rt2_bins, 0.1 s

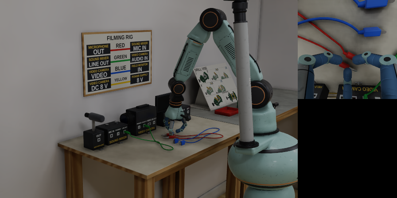R 374 79 29, 15 -11 -98, 59 81 0, 24, tips 0 -20 133, 17 10 133, -17 10 133. Base. Camera -743 1527 603, 65 -73 -21, -75 -66 0

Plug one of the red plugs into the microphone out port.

0 126 124 125 128 128 128 212 128 128 128 128 128 128 128 128 128 128 128 128
